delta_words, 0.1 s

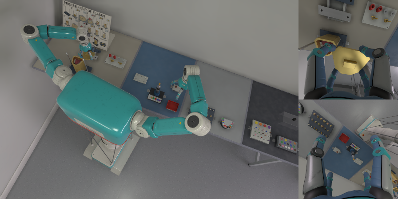R 308 1138 551, 0 100 0, -88 0 47, 126, tips 0 -73 123, 72 0 123, 0 72 123, -72 0 123. L -327 1327 898, 0 100 -1, 79 0 61, 75, tips 0 42 123, 46 0 123, 0 -46 123, -49 0 123. Base. Camera 2419, 9 92 38, 100 -10 0

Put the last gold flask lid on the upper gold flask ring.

R right 0 tipaway 0i500500500r500500500 L left 60 up 9 away 4 cw 1 close 15t500484497i467498491m497536489r537498491 B500500500
